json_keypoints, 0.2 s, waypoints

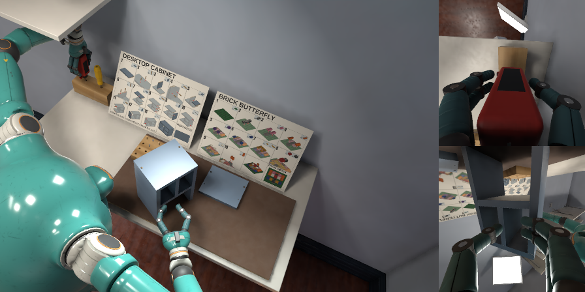R 321 -163 164, 46 89 -1, -89 46 0, 30, tips 0 -24 145, 12 22 146, -12 23 146. L 407 643 148, 0 0 -100, 90 44 0, 58, tips 0 38 145, 12 -37 146, -12 -37 146. Base. Camera -5 -574 1284, 46 38 -80, 76 -64 13
{"right": {"points": [265.8, -269.3, 165.0, 342.7, -174.0, 163.9, 298.7, -151.3, 163.8], "thumb": [0.0, -24.0, 145.1], "index": [11.5, 22.5, 146.5], "middle": [-11.5, 22.8, 146.2]}, "left": {"points": [407.8, 642.6, 268.2, 442.2, 660.2, 148.1, 372.3, 626.0, 148.2], "thumb": [0.0, 38.0, 145.3], "index": [11.5, -36.8, 146.5], "middle": [-11.5, -36.9, 146.2]}, "base": [0.0, 0.0, 0.000]}

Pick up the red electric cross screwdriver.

{"right": {"points": [265.8, -269.6, 165.4, 342.9, -174.4, 164.1, 298.5, -151.5, 164.2], "thumb": [0.0, -24.3, 144.9], "index": [11.5, 23.0, 146.4], "middle": [-11.5, 23.2, 146.3]}, "left": {"points": [407.0, 642.0, 269.6, 431.1, 655.1, 149.7, 383.1, 631.2, 149.4], "thumb": [0.0, 26.0, 145.3], "index": [11.5, -24.8, 146.5], "middle": [-11.5, -24.9, 146.2]}, "base": [0.1, -0.1, 0.000]}
